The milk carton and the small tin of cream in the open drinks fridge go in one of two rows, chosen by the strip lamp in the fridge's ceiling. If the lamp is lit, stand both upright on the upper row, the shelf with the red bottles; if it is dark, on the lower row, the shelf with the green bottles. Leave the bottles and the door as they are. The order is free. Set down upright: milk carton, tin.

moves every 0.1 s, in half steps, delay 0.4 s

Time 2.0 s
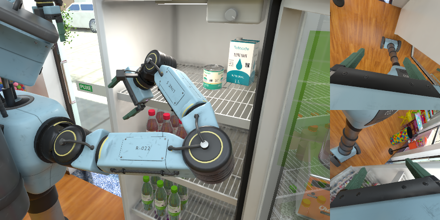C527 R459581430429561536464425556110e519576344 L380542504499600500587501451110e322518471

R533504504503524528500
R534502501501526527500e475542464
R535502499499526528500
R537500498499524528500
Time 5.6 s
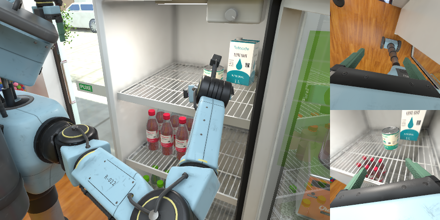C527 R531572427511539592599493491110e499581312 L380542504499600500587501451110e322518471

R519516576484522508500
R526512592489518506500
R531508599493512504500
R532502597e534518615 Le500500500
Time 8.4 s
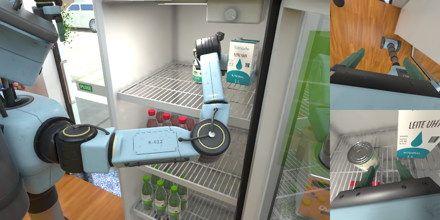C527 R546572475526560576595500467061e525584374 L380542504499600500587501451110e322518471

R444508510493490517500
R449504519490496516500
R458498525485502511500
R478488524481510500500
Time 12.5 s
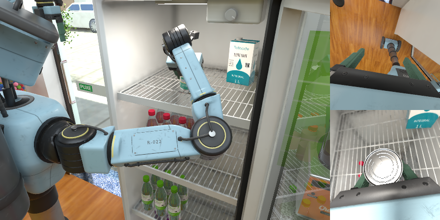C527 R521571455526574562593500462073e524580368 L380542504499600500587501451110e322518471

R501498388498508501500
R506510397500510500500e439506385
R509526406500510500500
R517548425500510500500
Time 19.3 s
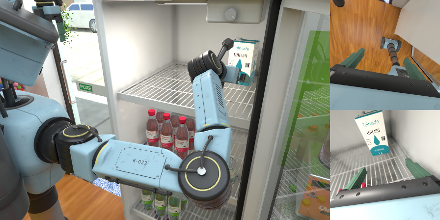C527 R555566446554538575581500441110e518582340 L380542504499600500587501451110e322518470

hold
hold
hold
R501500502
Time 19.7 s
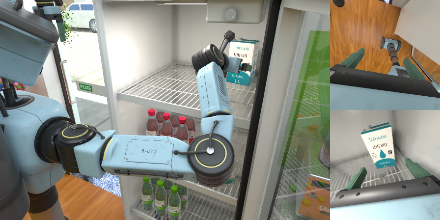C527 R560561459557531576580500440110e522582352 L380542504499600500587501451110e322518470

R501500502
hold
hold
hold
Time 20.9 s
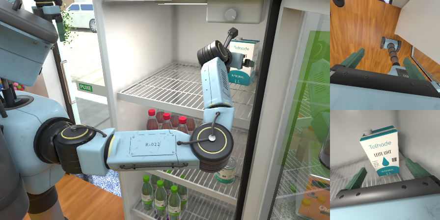C527 R567560471557531576580501440110e524582366 L380542504499600500587501451110e322518470

R517502520
hold
R499498498
R499500498500500500472
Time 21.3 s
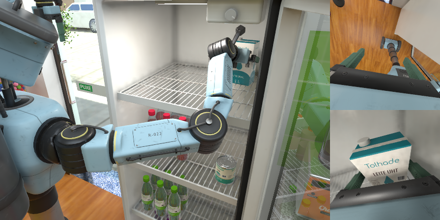C527 R576560484557531576580501440110e524581381 L380542504499600500587501451110e322518470

hold
hold
hold
R499498503
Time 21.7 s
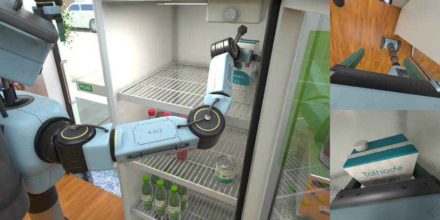C527 R578561487557531576580500440110e523580384 L380542504499600500587501451110e322518470

R499482503
R499466503
R498462501
hold
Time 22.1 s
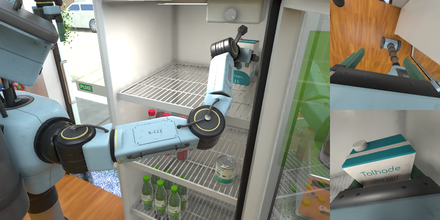C527 R579561487557531576580500440095e523580384 L380542504499600500587501451110e322518470

R494484494
hold
R493490498501498497500
R466492499501486497500
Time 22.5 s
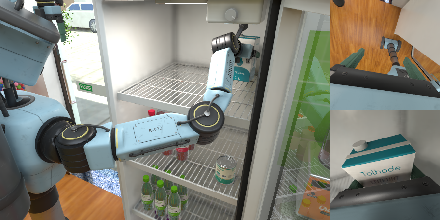C527 R579557488557532576580500440095e523578386 L380542504499600500587501451110e322518470

R434488497501474497500
R415488492502466499500
R409490492502462499500
R406494491502462499500e504506461
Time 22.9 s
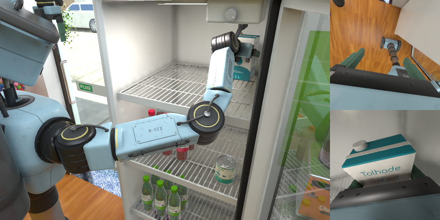C527 R578556487556531577581500441095e523578386 L380542504499600500587501451110e322518470

R404496490500462500500e502504461
R401496482500462500500e501502460
R399494476500460500500e501506464
R401494470501460497500
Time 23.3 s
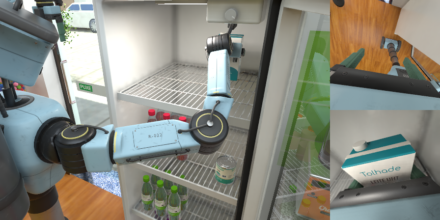C527 R558555486532530590594500466095e524581376 L380542504499600500587501451110e322518470

R402496465500462500500
R404494458500462500500
R408496451500460500500
R412496437500462500500
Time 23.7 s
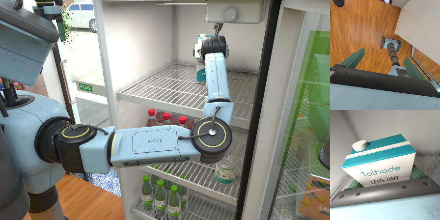C527 R537555481505530595600499495095e525582368 L380542504499600500587501451110e322518470

R415496427500462500500
R420494417500462500500
R426492411500464500500
R431488407500466500500
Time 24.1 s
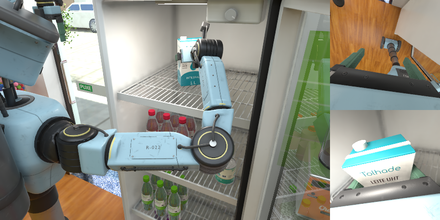C527 R519556473482530594598499519095e524583362 L380542504499600500587501451110e322518470

R434486402500466500500
R437486399500468500500
R443490397500470500500
R448500401500472500500
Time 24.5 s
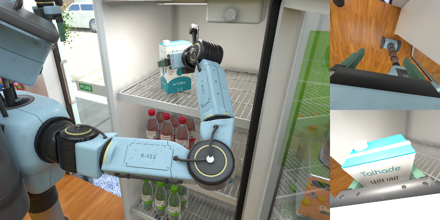C527 R501555453455530584588499547095e521583347 L380542504499600500587501451110e322518470

R455512408501474502500e456490426
R465532425499480503500
R479554444498484501500
R494580462498490501500
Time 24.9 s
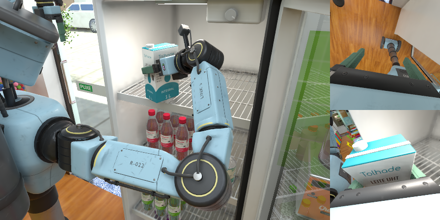C527 R490554434440531574577498564095e516580335 L380542504499600500587501451110e322518470

R502596474501494502500
R508602480501500502500
R511604484498504501500
R515604487497508499500
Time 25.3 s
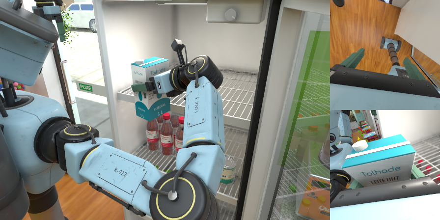C527 R483563420430531565568498574095e506578320 L380542504499600500587501451110e322518471

R517604488498510501500
R523602492500514500500
R527600499500518500500
R537596511498524501500
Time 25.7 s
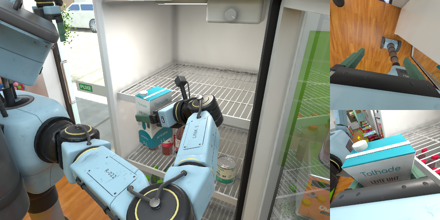C527 R486589416432530567569498572095e496578310 L380542504499600500587501451110e322518470

R546590525498526501500
R558578542500528500500
R567566556500532500500
R573552566500534500500
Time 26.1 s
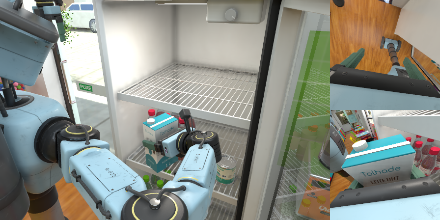C527 R491609416440530574577499564095e493578308 L380542504499600500587501451110e322518470

R575542572500536500500
R573530575500536500500
R570520572500534500500
R563510563502530499500
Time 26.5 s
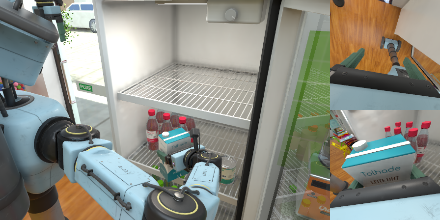C527 R507628427461530587591499542095e502583315 L380542504499600500587501451110e322518470

R556506553502526499500
R537512536503518501500
R517518520503510501500
R503518508
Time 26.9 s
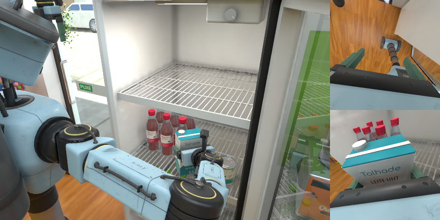C527 R520635441481531593598499520095e509586323 L380542504499600500587501451110e322518470

R496510501
R496502499
hold
hold
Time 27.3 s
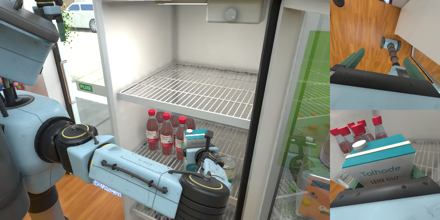C527 R527640447492530595600499508095e513589330 L380542504499600500587501451110e322518470

R499496498500500500500
hold
hold
hold
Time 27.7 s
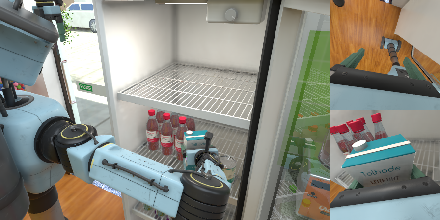C527 R527641447492530595600500509095e514589331 L380542504499600500587501451110e322518470

R499496498
R499496498500500500500
hold
hold
R498496501502500499515
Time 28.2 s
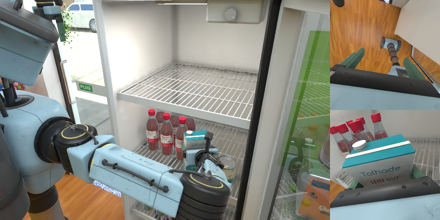C527 R527641447492531595600500508095e514589331 L380542504499600500587501451110e322518470

R498498501
hold
R499504498498500501500
R502504499
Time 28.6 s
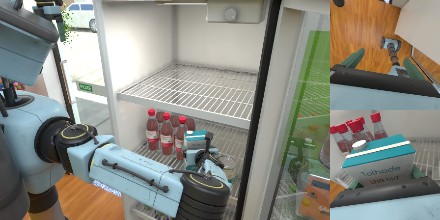C527 R528641447492531595600500508095e514589331 L380542504499600500587501451110e322518470

hold
hold
hold
hold
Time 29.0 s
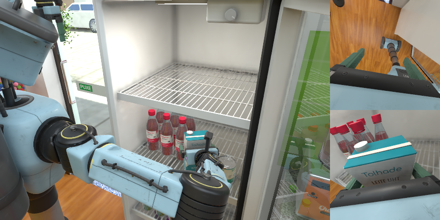C527 R527641447492530595600500508110e514589331 L380542504499600500587501451110e322518470

R500500500
R499498498502500499500
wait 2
R500500500
hold
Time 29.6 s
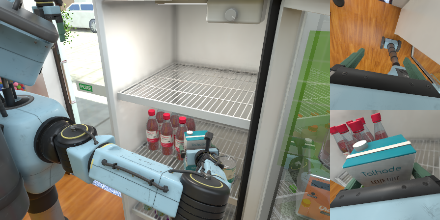C527 R527641447492531595600500508110e514589331 L380542504499600500587501451110e322518470

R499500496
R499494479
R501490460
R503486438497500499500
R503482425
R502478417
